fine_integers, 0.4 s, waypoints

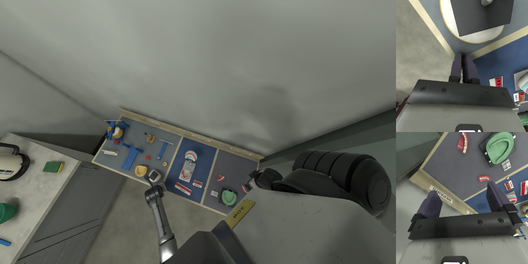R 20 -260 223, 0 0 -100, 0 100 0, 94. L 337 177 19, 17 -3 -98, -16 -99 0, 8. Base. Camera 202 -36 961, 27 -23 -94, -65 -76 0
1981,-26028,22256,13,-31415,7,9400,33689,17651,1907,31075,-2451,2718,831,0,0,0

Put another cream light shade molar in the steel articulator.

1982,-26029,22257,14,-31416,8,9400,32724,6076,7891,29547,-8827,2610,39,-7,-4,1
